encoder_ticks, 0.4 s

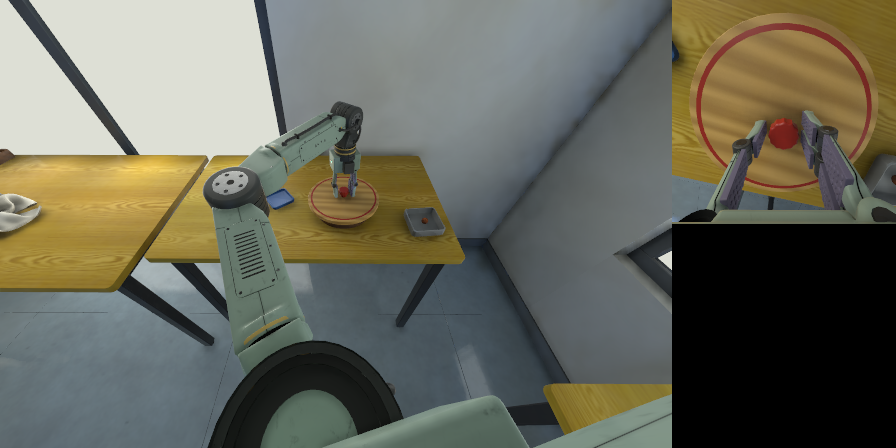R joints -18 95 88 72 -94 -94 123, 815 -194 87, 0 0 -100, 4 -100 0, 44. Torso joints 592. Base. Camera 233 -19 581, 65 -17 -74, -24 -97 0
1843,3132,3044,2869,975,979,3453,44,592,0,0,2048

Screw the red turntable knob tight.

1842,3132,3046,2871,975,981,3178,44,595,0,0,2048
